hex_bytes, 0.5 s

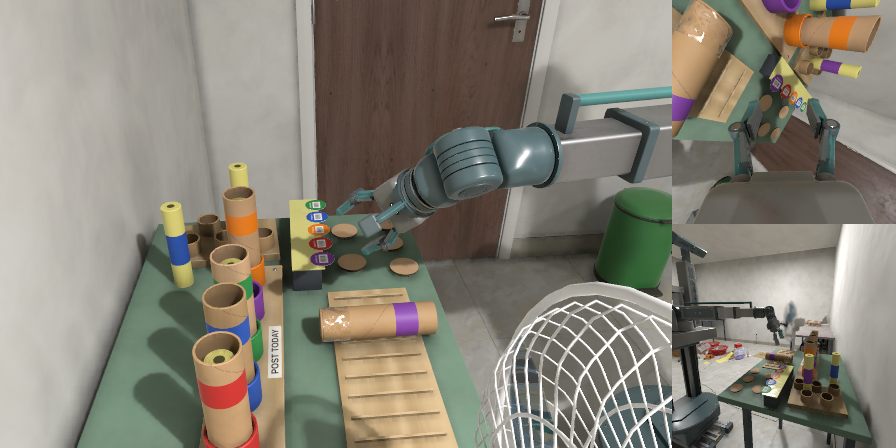R 34 431 709, -55 69 48, -56 -73 39, 59. Base. Camera 599, 0 51 86, 100 0 0

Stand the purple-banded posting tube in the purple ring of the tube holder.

74260C72A8F9A2DBBA630800800800
